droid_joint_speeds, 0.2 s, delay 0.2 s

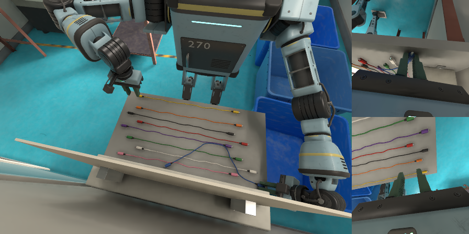R joints 120 67 -100 131 -83 90 -116, 342 -287 214, 0 0 -100, -1 -100 0, 30. L joints 74 26 -42 29 -98 93 -109, 576 316 16, -12 -56 -82, 98 -21 0, 12. Torso joints 492. Base. Camera 675 -15 765, -42 -12 -90, -21 98 -3

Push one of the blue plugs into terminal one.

[0.00, 0.00, 0.00, 0.00, 0.00, 0.00, 0.00, 0.73, 0.00, 0.00, 0.00, -0.01, 0.00, 0.00, -0.01, 0.72, 0.000, 0.000, 0.000, 0.00]
